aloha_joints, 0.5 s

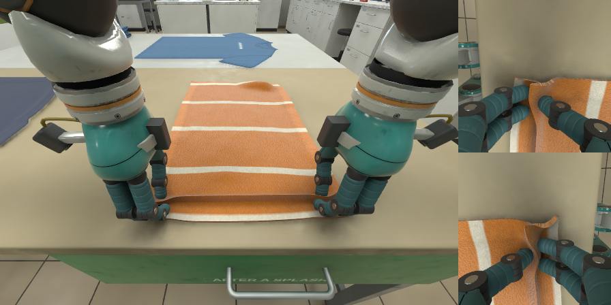R joints 83 55 -95 121 74 -67 -94, 342 -144 211, 0 0 -100, -100 -1 0, 4, tips 0 -10 146, 12 11 147, -12 11 147. L joints 86 48 -97 119 -105 66 92, 337 104 211, 0 -1 -100, 100 0 0, 8, tips 0 12 146, 12 -13 148, -12 -13 147. Torso joints 485. Base. Head 0 43. Camera 190 0 439, 73 0 -68, 0 -100 0
[1.502, 0.837, -1.687, 2.073, -1.825, 1.159, 1.602, 0.06, 0.000, 0.012, 0.146, 0.012, -0.013, 0.148, -0.012, -0.013, 0.147, 1.450, 0.954, -1.662, 2.104, 1.298, -1.165, -1.641, 0.03, 0.000, -0.010, 0.146, 0.012, 0.011, 0.147, -0.012, 0.011, 0.147, 0.485, 0.000, 0.000, 0.000, -0.001, 0.749]

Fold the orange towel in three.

[1.501, 0.837, -1.689, 2.068, -1.831, 1.158, 1.600, 0.00, 0.000, 0.006, 0.144, 0.012, -0.007, 0.146, -0.012, -0.006, 0.145, 1.447, 0.951, -1.665, 2.098, 1.289, -1.163, -1.640, 0.00, 0.000, 0.016, 0.131, 0.012, -0.008, 0.137, -0.012, -0.010, 0.137, 0.485, 0.000, 0.000, 0.000, -0.001, 0.748]
